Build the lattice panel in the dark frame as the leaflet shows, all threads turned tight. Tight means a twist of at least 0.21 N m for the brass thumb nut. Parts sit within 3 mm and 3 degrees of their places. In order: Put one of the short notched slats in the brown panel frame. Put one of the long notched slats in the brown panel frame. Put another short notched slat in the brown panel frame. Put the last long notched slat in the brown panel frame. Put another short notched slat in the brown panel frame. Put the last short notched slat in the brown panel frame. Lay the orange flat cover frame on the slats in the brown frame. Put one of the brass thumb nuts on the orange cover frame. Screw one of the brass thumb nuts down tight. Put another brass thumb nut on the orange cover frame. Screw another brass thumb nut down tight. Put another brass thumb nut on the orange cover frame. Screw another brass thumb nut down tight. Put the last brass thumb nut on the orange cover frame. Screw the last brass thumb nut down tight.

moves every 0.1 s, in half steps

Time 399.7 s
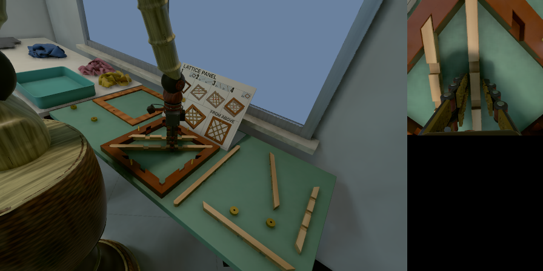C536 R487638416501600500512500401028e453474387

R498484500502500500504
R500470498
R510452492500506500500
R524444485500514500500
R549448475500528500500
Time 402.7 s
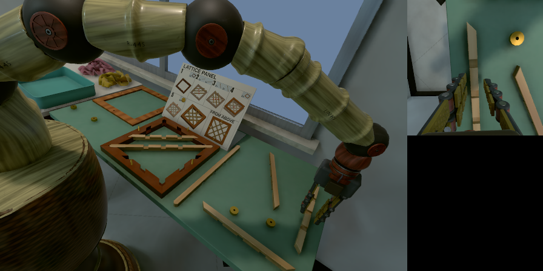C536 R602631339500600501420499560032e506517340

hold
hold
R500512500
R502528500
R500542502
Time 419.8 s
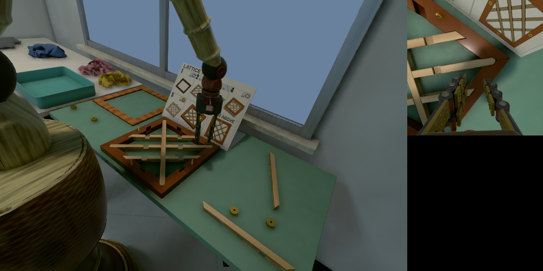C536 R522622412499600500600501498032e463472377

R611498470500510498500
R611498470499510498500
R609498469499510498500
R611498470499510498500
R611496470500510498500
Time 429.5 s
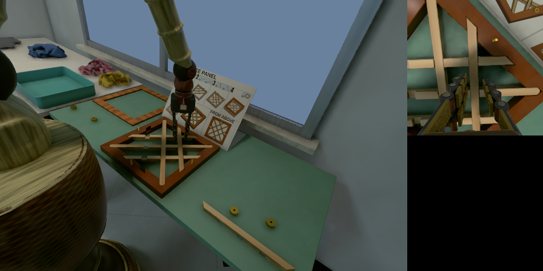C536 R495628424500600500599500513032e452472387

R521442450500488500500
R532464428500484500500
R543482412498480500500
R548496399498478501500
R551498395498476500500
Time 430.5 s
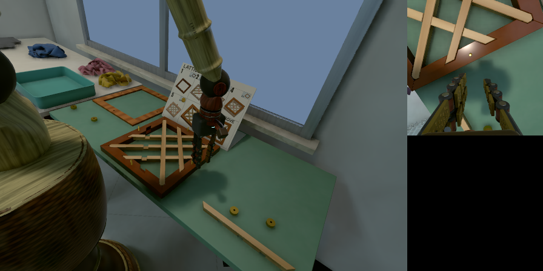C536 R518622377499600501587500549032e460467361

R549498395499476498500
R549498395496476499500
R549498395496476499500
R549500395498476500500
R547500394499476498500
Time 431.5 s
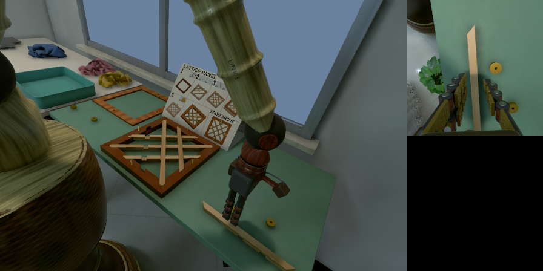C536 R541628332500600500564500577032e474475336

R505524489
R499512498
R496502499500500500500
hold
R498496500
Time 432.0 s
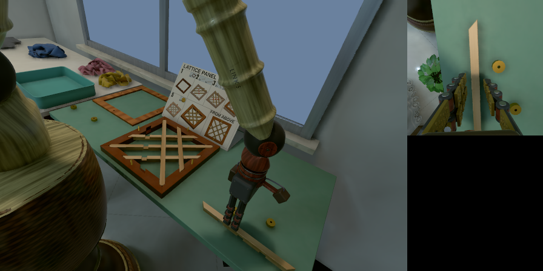C536 R541630331500600500563500578032e476478335

R498500501
R498514501
R496530501
R496542501
R498542500500500500477
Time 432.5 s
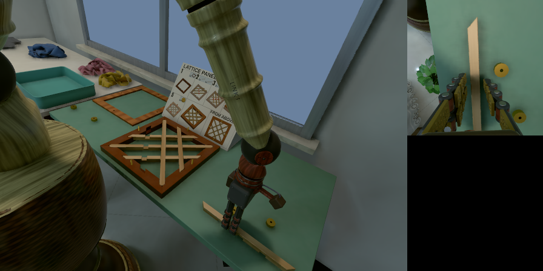C536 R541637331499600500563500578032e479481335

R498528500
R498510500
hold
R496496499
hold
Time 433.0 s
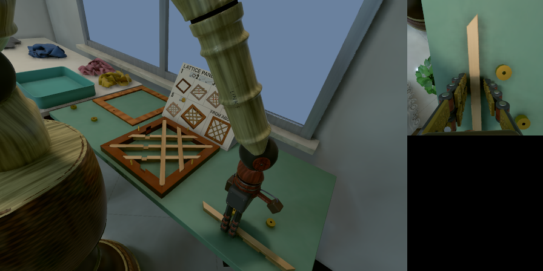C536 R541640331500600500563500578032e481484335

hold
hold
hold
hold
hold
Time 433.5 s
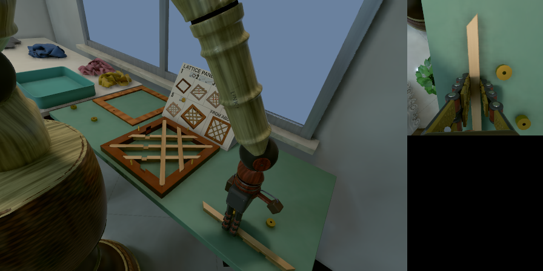C536 R541640331500600500563500578018e481484335

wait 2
Re514492501
Re514492501
hold
R496496501
hold
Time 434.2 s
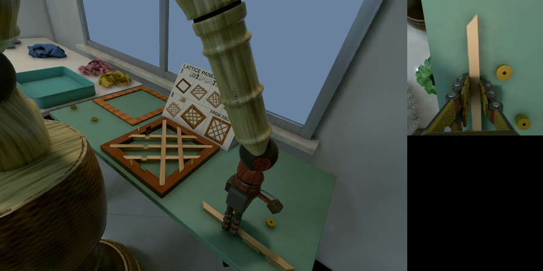C536 R541640331499600500563500578018e482483335

R498488500
R498478500
R498460501
R490442506500502500500
R481432520500506500500
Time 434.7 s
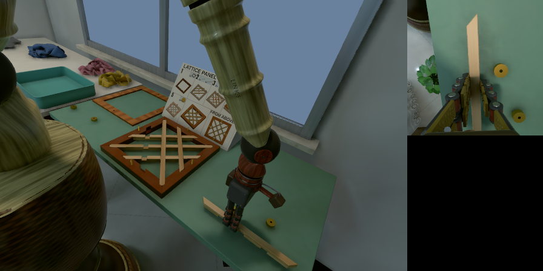C536 R540634332500600500563500578018e479479336

R464438536500510500500
R447458555500514500500
R433478572500516500500
R424492582500520500500
R420496587502520500500
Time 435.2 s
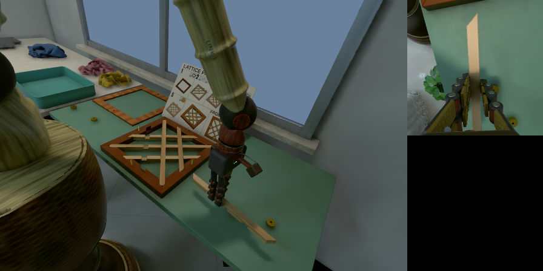C536 R527625347501600499572500569018e468468344

R419498587502522500500
R419498585502522500500
R419498585501522502500
R420498587504520501500
R419498587502520500500
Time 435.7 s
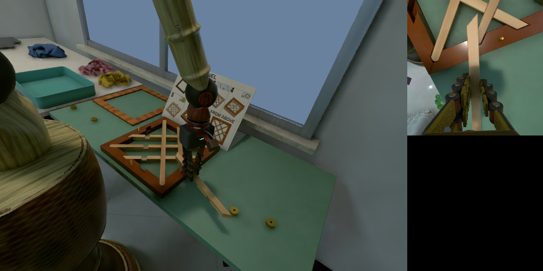C536 R507625369501600499584500554018e458463356

R419498587502522500500
R420496589501522502500
R420498589503522503500
R419498587504522501500
R419498587502522500500
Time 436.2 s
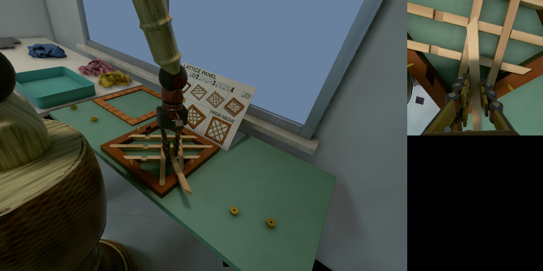C536 R487625391501600499593500537018e447461369

R419498587502520500500
R420498589501520502500e468500556
R421502585503520503500
R426506582503520503500
R435514570504518501500
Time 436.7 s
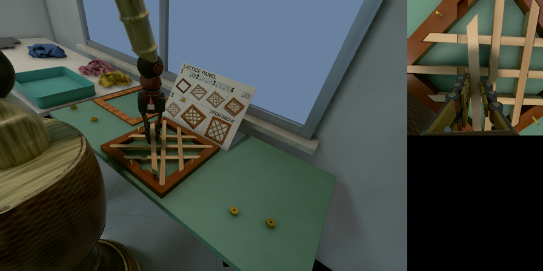C536 R467626412500600499598500519018e437461382

R451522556502514500500
R468528535501510502500
R485528517
R497520505
hold
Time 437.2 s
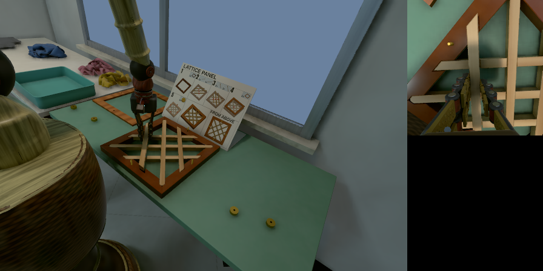C536 R459633421500600499599500512018e436466390

hold
hold
hold
hold
R502498499
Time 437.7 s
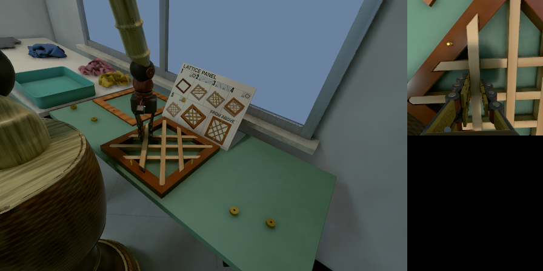C536 R459633421500600500599500512018e436466390

hold
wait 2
R501500496
R501504496
R500508498
R500508498
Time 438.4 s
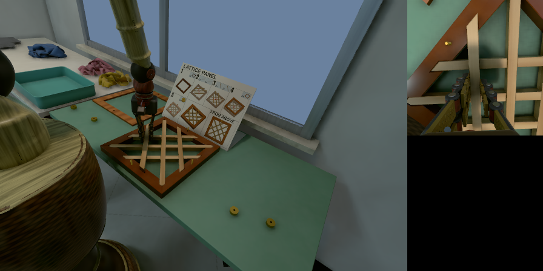C536 R460634421500600500599500512018e437467391

R500508498
R500508498
R500510498
R500510498
R500508498
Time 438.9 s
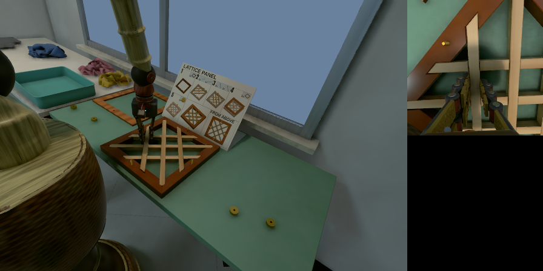C536 R460637421500600500599500512018e438469393

R500504498
R499502498
hold
R500500498500500498510
hold
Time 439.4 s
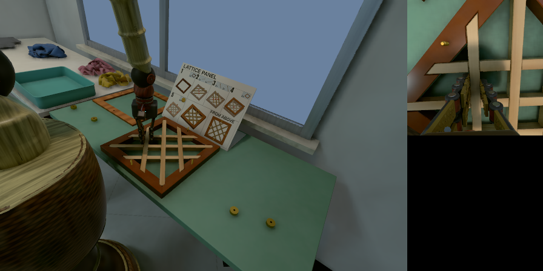C536 R460638421500600500599500512018e439470393

R500502498
hold
hold
hold
hold
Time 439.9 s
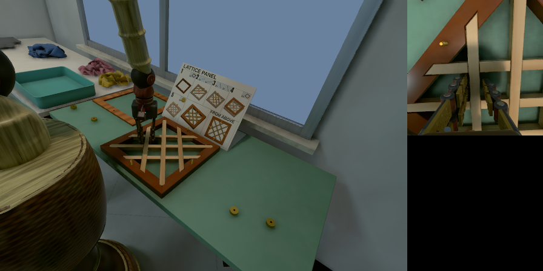C536 R460639421500600500599500512028e439471394

hold
hold
hold
R500482498500500500540
R499466498500502500540
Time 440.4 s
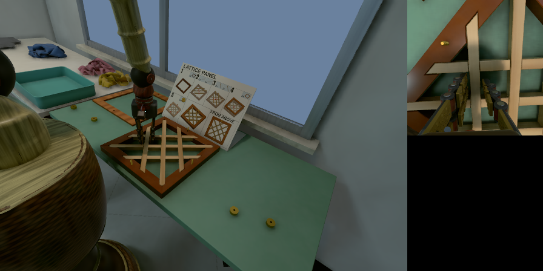C536 R460637421501600499599500512028e438470393

R494450507502510500540
R488444516501520502540
R479450534500534502540
R471462550500550500540
R462482563500566500540
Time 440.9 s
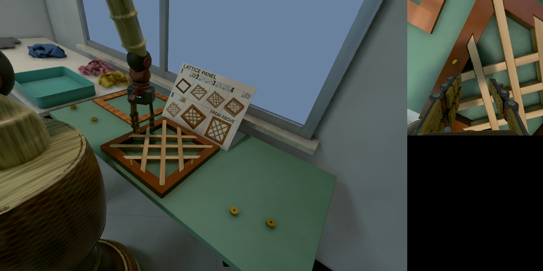C536 R455626429501600500599499483055e431463390

R458494570500574500540
R455502571500578502533
R457502574501578502500
R455500573502578500500
R455500573502578500500
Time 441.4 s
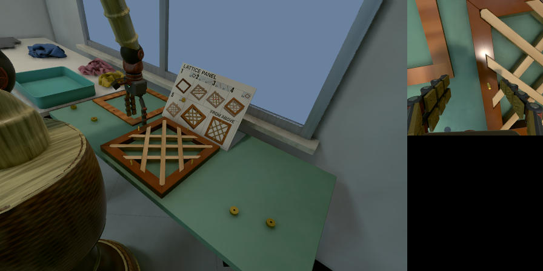C536 R443627448501600499566498425093e424466400

R455504571502578500500
R460508568504574501500
R466516555501562502500
R475520543501548502500
R485522525502530500500
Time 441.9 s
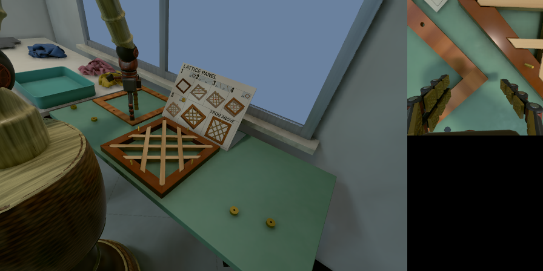C536 R435631463500600499517498401093e419472410

R493520511502514500500
R496510499502504500500
hold
R500496498
hold
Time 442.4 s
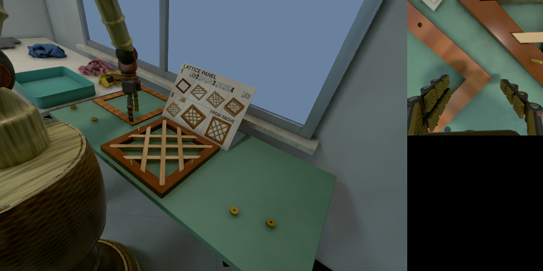C536 R434634464500600499513499401093e419474412

hold
hold
R502508499
R504522499
R504534499
R502534500502500500475
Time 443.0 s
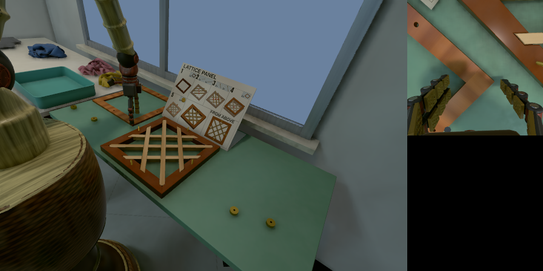C536 R435638465500600499513499401093e420477414

R500522498
R499508496
hold
hold
R500498498
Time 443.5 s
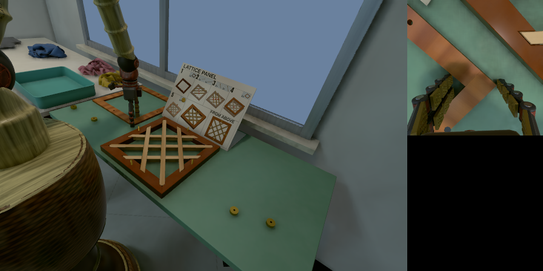C536 R434641465500600500513500401079e421479416

hold
hold
hold
R500486500496502499500
R500470500492502498500
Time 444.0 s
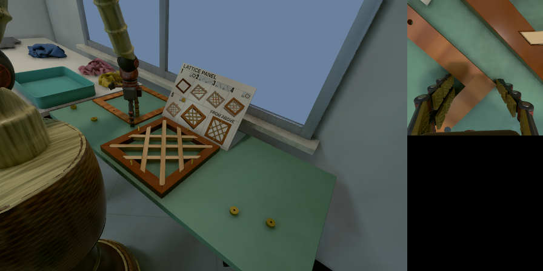C536 R434641465500600500513500401078e420479416

R500442502486500499500
R495420503482500498500
R492398506476500496500
R488384507474500498500
R485378511474500498500
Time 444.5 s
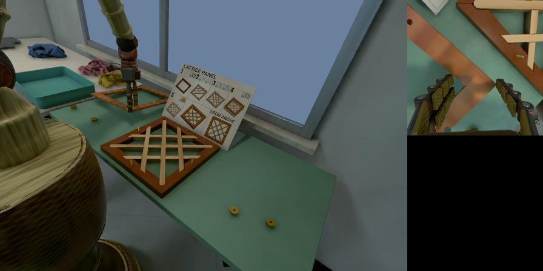C536 R433621466503598480512480403078e416472414

R481378512474500498500
R476380515474500498500
R471380517474500498500
R468382521474500498500
R464384520474500498500
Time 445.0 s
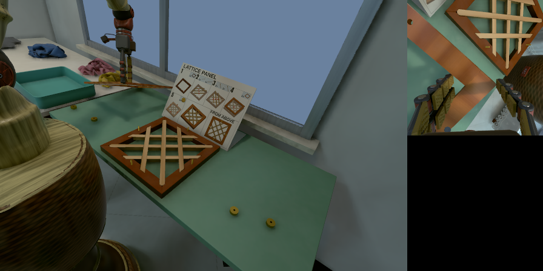C536 R426591470506589455511455412078e410468416

R460386521474500498500
R458386520476500498500
R458386518476500498500
R459388517478500499500
R464398514482500498500
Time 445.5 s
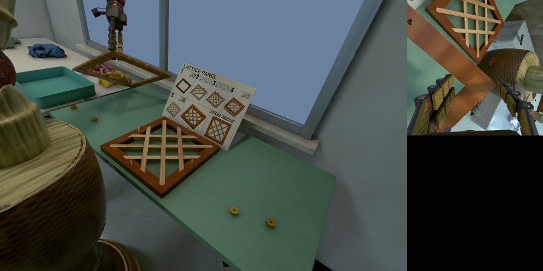C536 R416563476509575435510434425078e404472422

R470412511488500499500
R480434507492500500500
R489456503
R494478499500500500500
hold
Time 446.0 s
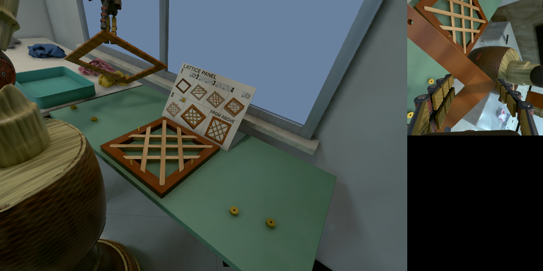C536 R411549478509569429509428431078e402473425

hold
hold
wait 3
R501494496
R501494496504500501500
hold
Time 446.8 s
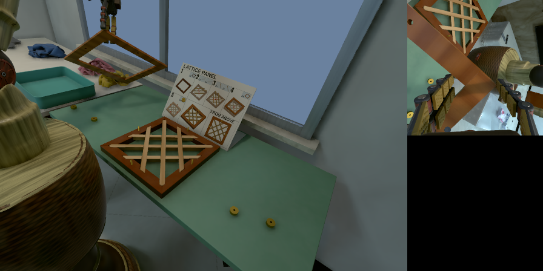C536 R411549478509569429509428431078e402473425

R501496496
hold
R504496491
R513496483
R527496467
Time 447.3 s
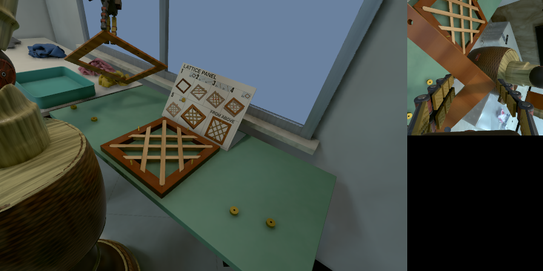C536 R413549476509569428509428431078e402472424

R541496451
R556496434504500499500
R567498420
R573498413
R575498414
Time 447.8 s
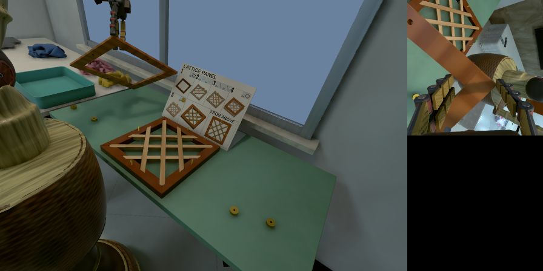C536 R428550458509570429509428431078e408462411

R575498414
R575498414
R575498414
R575498414504500499500
R575498414
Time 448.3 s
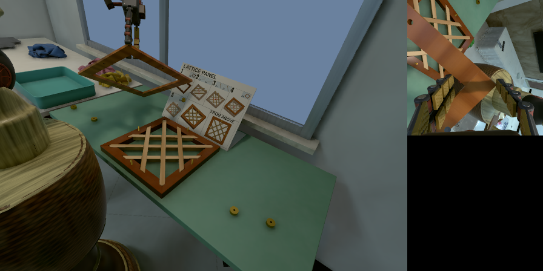C536 R447551437509570430509429430078e415453397

R576498412
R576498412
R575498414
R575498414
R575498414
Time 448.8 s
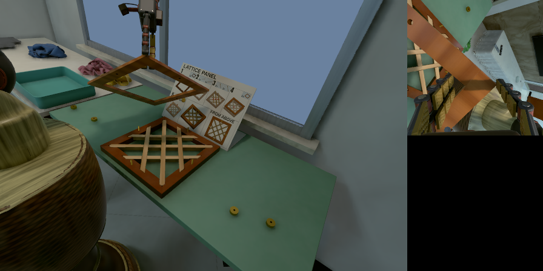C536 R466551415509570430509429430078e420448383

R573502415504498499500
R565512419
R554526423508498500500
R541544428514500501500
R528560429520500501500
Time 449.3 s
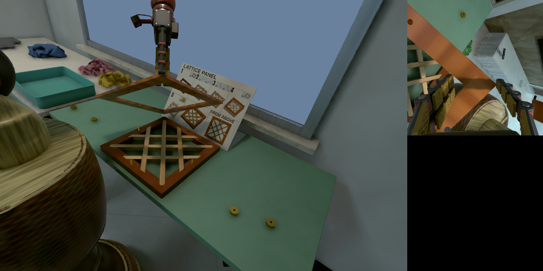C536 R480559395508575434510434426078e423446373

R516572428524500502500
R510580428528498503500
R507586432532498504500
R508588436533500502500
R508592442530500503500
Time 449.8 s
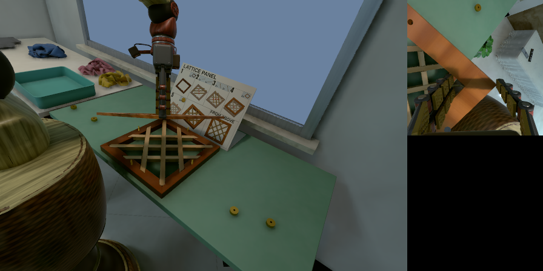C536 R483581378506589454511454412078e423445362

R507594448530500503500
R506598452530498503500
R504592458531500501500
R502584466526500502500
R501566478520500501500
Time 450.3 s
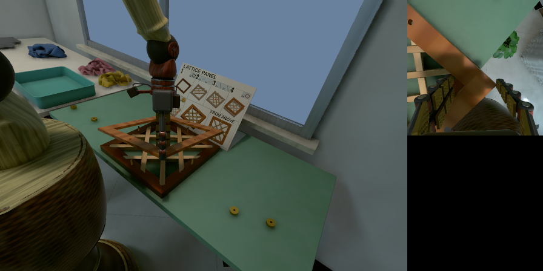C536 R484606367503597475512475404078e431449358

R500546485514500501500
R500522494510500500500
R497506497506500500500
Re524488512
Re524488512
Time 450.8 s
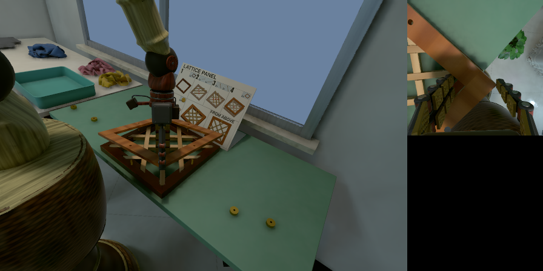C536 R484611366504598479513479403078e436451358

Re520490511
hold
hold
hold
R496496499504500501500
